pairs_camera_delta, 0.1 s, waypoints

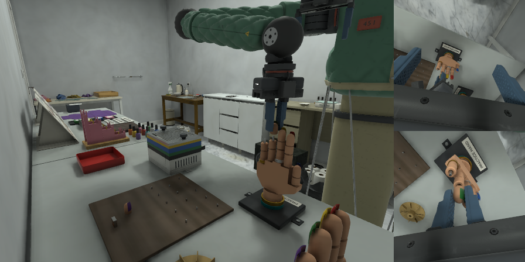R 198 -13 532, 1 96 27, 97 -8 23, 17. L 353 -270 598, 2 96 27, 75 16 -64, 110. Base. Camera 1167, -2 -96 -27

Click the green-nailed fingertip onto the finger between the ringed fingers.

R: position x=-1 y=+4 z=+1 grip=-17 | L: position x=+0 y=+0 z=+0 rotation rx=+0.0 ry=+0.0 rz=+0.1 | base forward=+0 left=+0 turn_left=+0.0
